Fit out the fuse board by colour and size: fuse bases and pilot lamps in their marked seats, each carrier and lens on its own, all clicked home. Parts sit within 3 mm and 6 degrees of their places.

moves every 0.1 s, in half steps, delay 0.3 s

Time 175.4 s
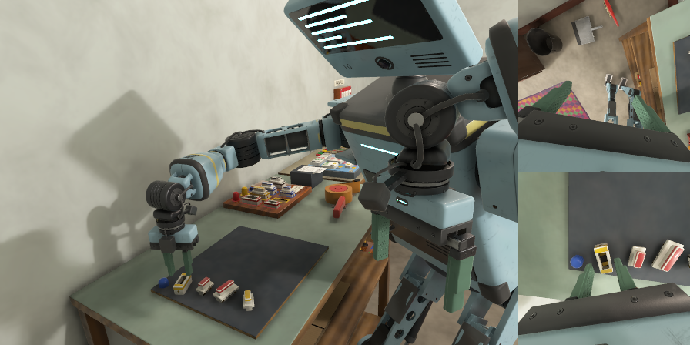C518 R439624431500600500598500480037e484559492 L545571341500600500463500593110e609493304

R500512500
R500504500
hold
R500500500500500500463
hold
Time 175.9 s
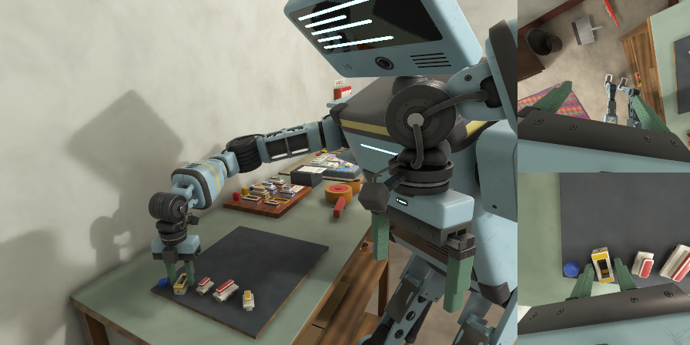C518 R438630431500600500598500480037e484561491 L545571341500600500463500593110e609493304

hold
hold
hold
hold
R500474500
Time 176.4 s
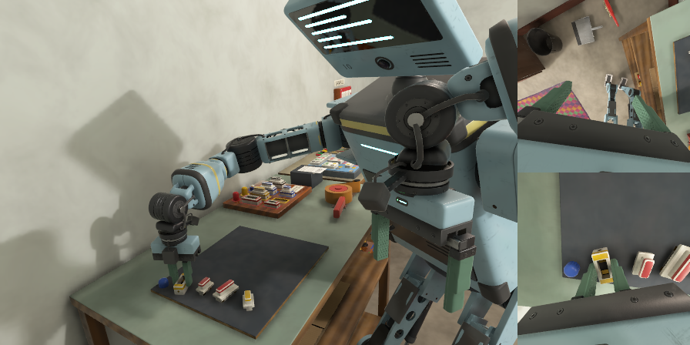C518 R438630431500600500598500480025e484561491 L545571341500600500463500593110e609493304

R502444502
R506422513
R518420531
R534434561500494498500
R546454583500488498500
R555474598500482498500
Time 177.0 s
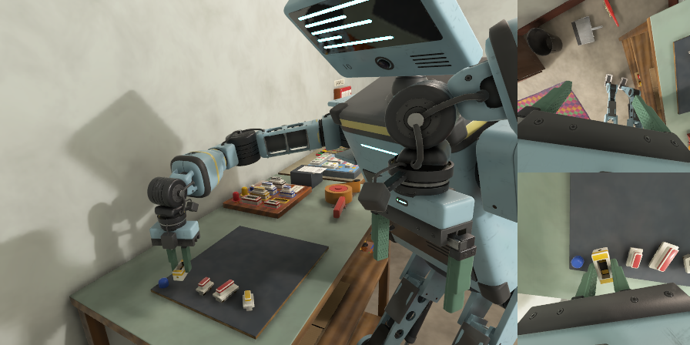C518 R440615434500600500598501480025e484555497 L545571340500600500463500593110e609493304

R557486599500476500500
R557496599500474500500e548488603
R557500601500474498500
R557500601500474498500
R559502601500472498500
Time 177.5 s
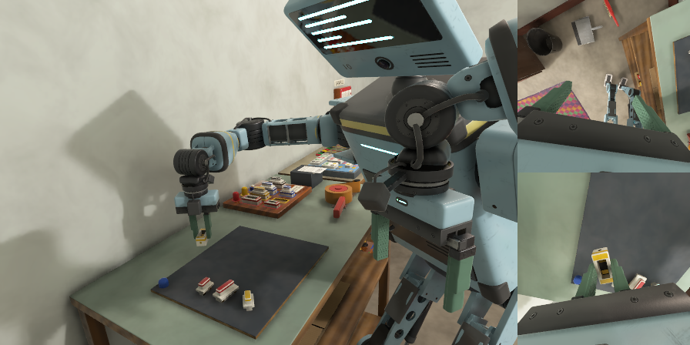C518 R454608458499600500600501498025e493551525 L545571341500600500463500593110e609493304

R557500599500472500500
R557500599502474500500
R557500599502474500500
R557500599500474498500
R555500600500474498500
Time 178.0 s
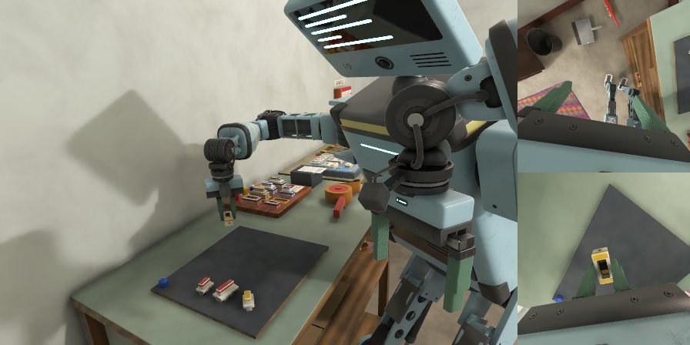C518 R468608483499600499598501520025e508550545 L545571341500600500463500593110e609493304

R555498600500474500500
R557498599500474500500e612494546
R557500599500474500500e614494534
R555500598500474500500e615492526
R557500599502474500500e608490514
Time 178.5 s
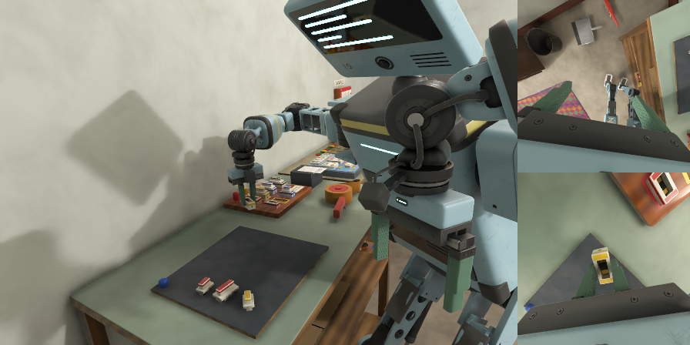C518 R486608512500600500589501545025e542547564 L545571341500600500463500593110e609493304

R557500597502474500500e609490508
R555502600500474500500e602490499
R555506600500474500500e594492493
R554512596500474500500e583494489
R545528579502472500500e559498489
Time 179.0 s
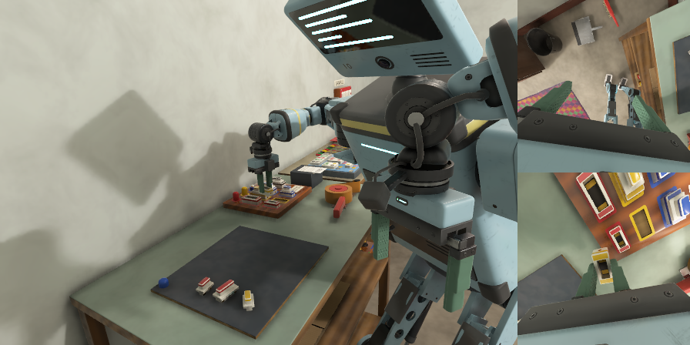C518 R501609538500600500576501565025e572545568 L545571341500600500463500593110e609493304

R533544559502474500500e539500493
R518554531500478500500e514504497
R506552511500484500500e496506501
R500540500e488506502
R500528498e490504502
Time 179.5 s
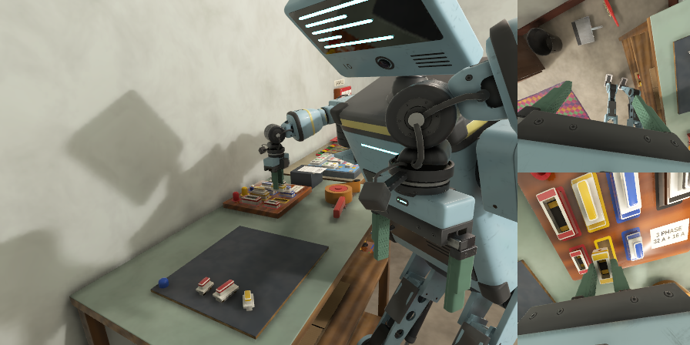C518 R512618556500600499559501581025e586544566 L545571341500600500463500593110e609493304

R500516500e494502501
R500508500e498502500
R500504500
hold
hold
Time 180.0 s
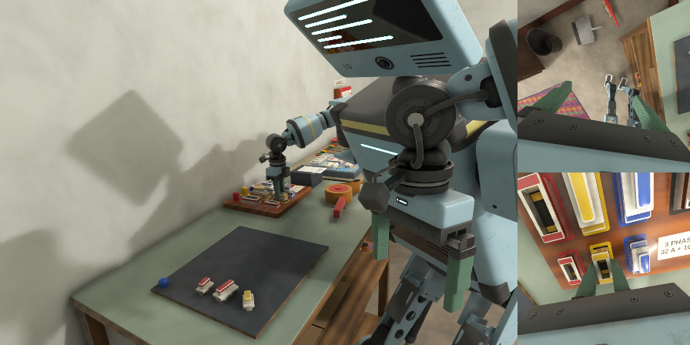C518 R512625557500600500556500583025e584545566 L545571341500600500463500593110e609493304

hold
R500502500502500498500
R500506500
R500510500
R500512500
R500510500
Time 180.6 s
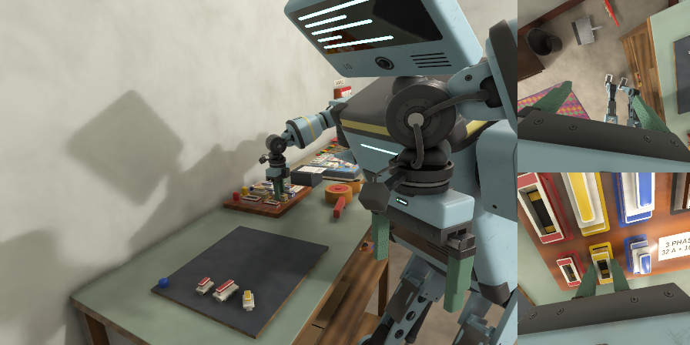C518 R512625556501600500556499583025e584545566 L545571341500600500463500593110e609493304

R500504500
hold
hold
R500514500
R500524500
R500530500
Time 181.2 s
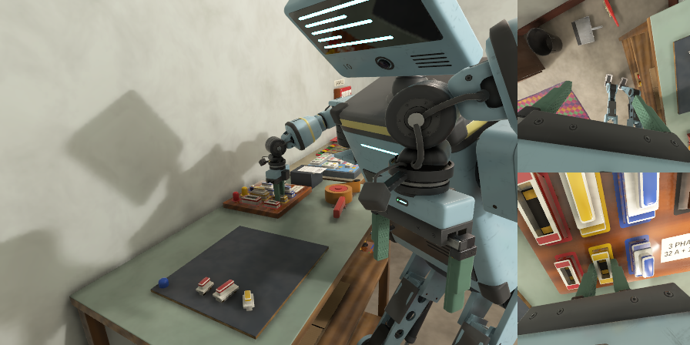C518 R512627557501600501556499583025e582545567 L545571340500600500463500593110e609493304

R502536500
R502538500
R502534500500500498500e494512501
R496504503
hold
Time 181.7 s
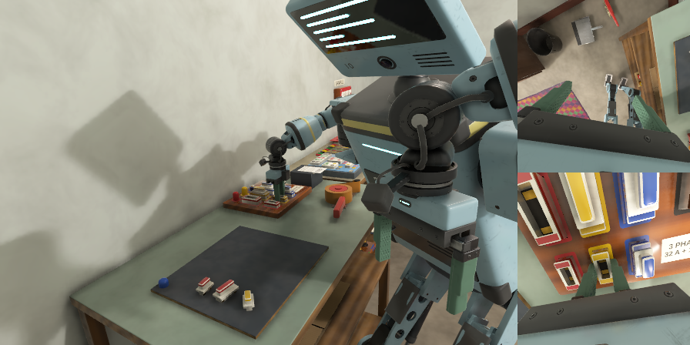C518 R512627557500600501556499583025e582545567 L546571340500600500463500593110e609493304

R496504503500500500500
hold
hold
R496502503
R496500503
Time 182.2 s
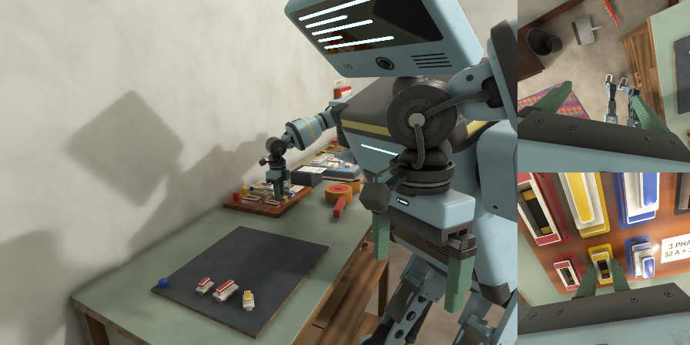C518 R512627557500600501556499583025e582545567 L546571340500600500463500593110e609493304

R496498503
hold
R496496503
hold
hold
R496496503500500500510
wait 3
R500486500
R500460500
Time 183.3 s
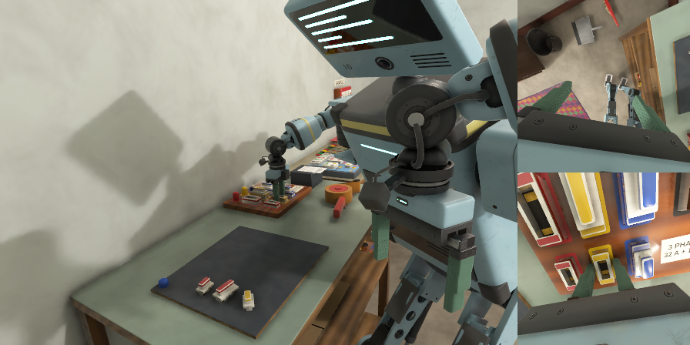C518 R511627557500600501556499583035e582545567 L545571341500600500463500593110e609493304

R492440489
R478434471
R464446446500500500503e465500507
R447468424e435510510
R437486412e410512509
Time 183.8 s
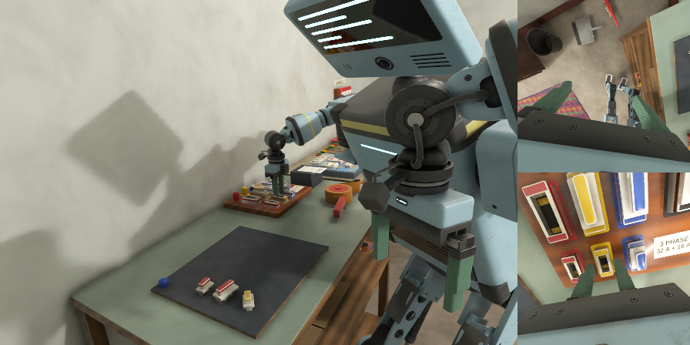C518 R510618555500600501556499583035e583543566 L545571341500600500463500593110e609493304

R434494408e397510503
R436498406e391512496
R434498406
R434500408
R436502408
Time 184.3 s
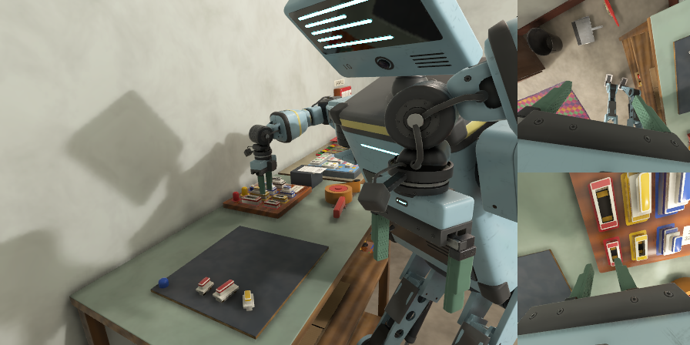C518 R495611534500600501556499583038e559545568 L545571341500600500463500593110e609493304

R436502408
R434500408
R434500408
R436500408
R436500406498498500500e409504436
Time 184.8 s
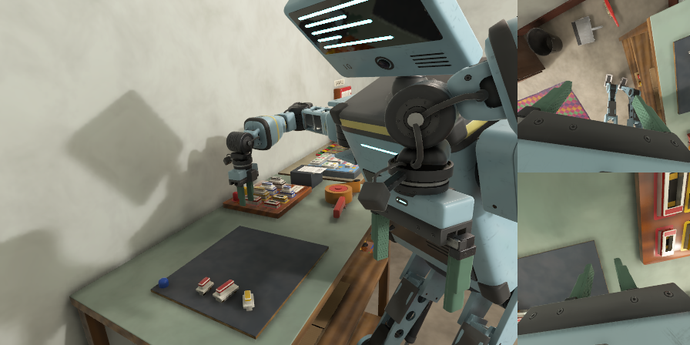C518 R479611512500600501556499583038e536548562 L545571341500600500463500593110e609493304

R434500406
R434500408
R436502408
R434500408
R434500408
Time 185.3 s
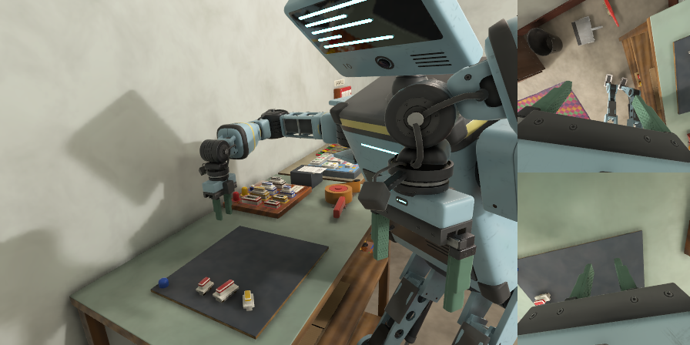C518 R461611487500600500556500583038e510550546 L545571341500600500463500593110e609493304

R434500408e446498404
R436500408
R434500406
R434504408
R437506412
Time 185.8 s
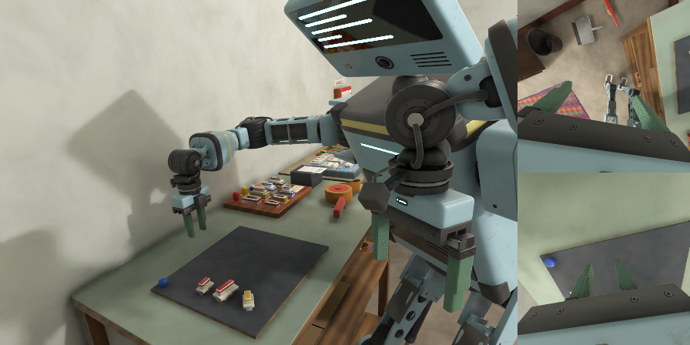C518 R443611463501600500556499583038e492552522 L545571341500600500463500593110e609493304

R442510419
R458524441
R479542473499500504500
R493546497
R499536504
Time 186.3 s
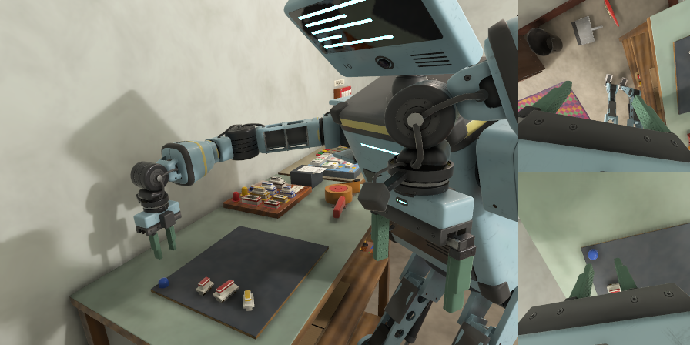C518 R425613437501600500556499583038e483554485 L545571340500600500463500593110e609493304

R500520500500500500500
R500510500
hold
hold
hold
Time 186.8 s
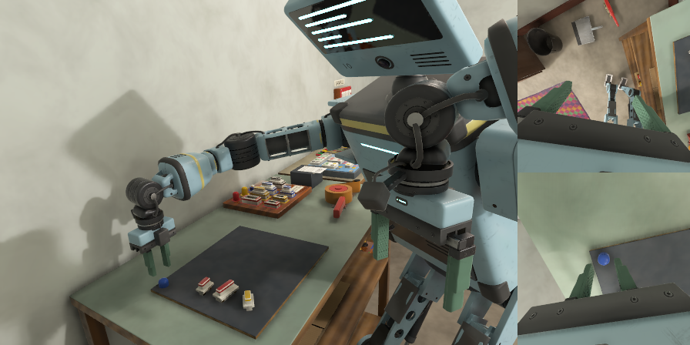C518 R424621436500600500556500583038e483557484 L545571341500600500463500593110e609493304

R504512497
R505524495
R503530495
R500528498
R502528500
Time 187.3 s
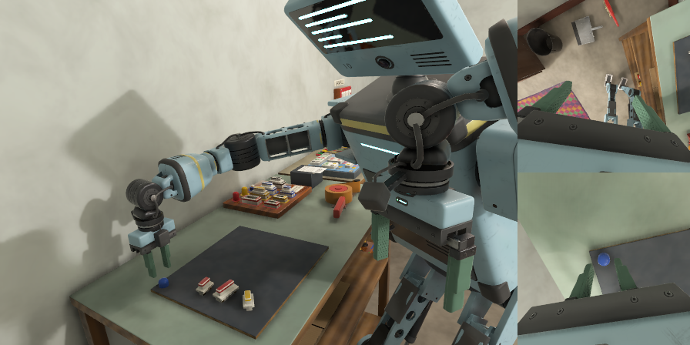C518 R424622436500600500556500583038e483558484 L545571341500600500463500593110e609493304

R500526502
R500520500
R500514500
hold
hold
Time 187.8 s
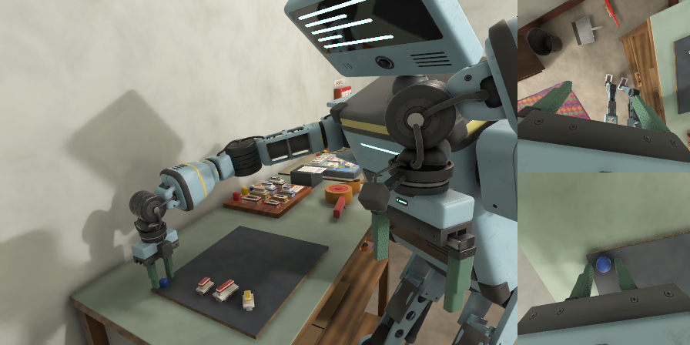C518 R424630435500600500556500583038e484562482 L545571341500600500463500593110e609493304

R500500500500500500462
hold
hold
hold
hold
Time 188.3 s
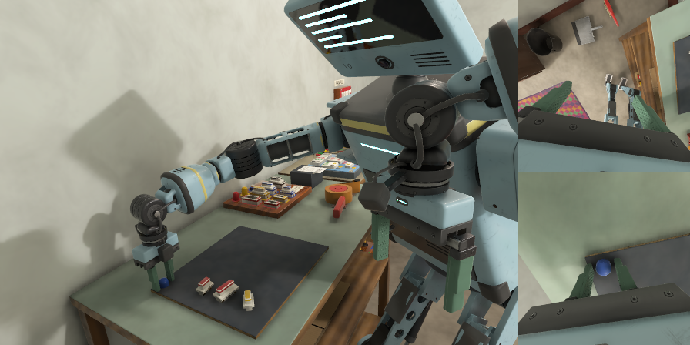C518 R424632435500600500556500583028e484563482 L545571341500600500463500593110e609493304

hold
R500472500
R500444502
R505422515
R512422534
R522436565
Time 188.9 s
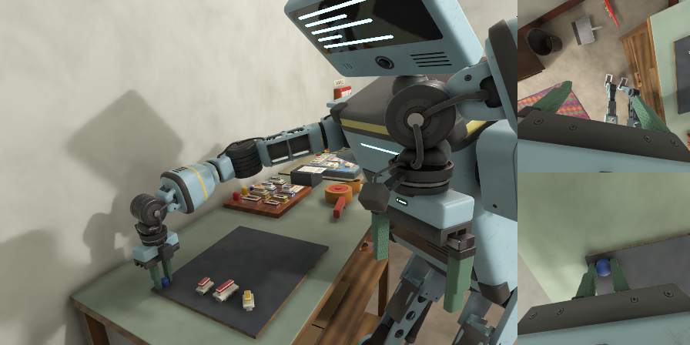C518 R425630435500600500556500583025e484562482 L545571340500600500463500593110e609493304

R531458588
R535476601
R537488603
R538494605
R538498605500502498500
